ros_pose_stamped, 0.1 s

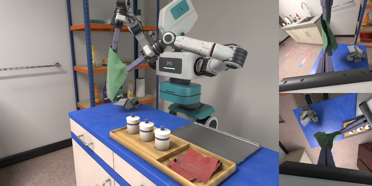R 522 -60 378, 28 5 -96, 38 91 16, 2. L 513 62 272, 47 -67 -57, -87 -45 -18, 2. Base. Camera 1114 934 404, -59 -77 -24, -79 61 -1
right_pose: {position: {x: 0.5221, y: -0.0602, z: 0.3784}, orientation: {x: 0.202, y: 0.969, z: 0.054, w: 0.135}}
right_gripper: {position: 0.0018}
left_pose: {position: {x: 0.5127, y: 0.0620, z: 0.2722}, orientation: {x: 0.737, y: -0.495, z: 0.430, w: 0.167}}
left_gripper: {position: 0.0018}
base: {forward: 0.0000, left: 0.0000, turn_left: 0.000}

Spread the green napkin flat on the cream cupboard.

right_pose: {position: {x: 0.5252, y: -0.0628, z: 0.3764}, orientation: {x: 0.141, y: 0.979, z: 0.052, w: 0.141}}
right_gripper: {position: 0.0000}
left_pose: {position: {x: 0.5160, y: 0.0657, z: 0.2756}, orientation: {x: 0.738, y: -0.509, z: 0.413, w: 0.159}}
left_gripper: {position: 0.0002}
base: {forward: 0.0001, left: 0.0000, turn_left: 0.000}
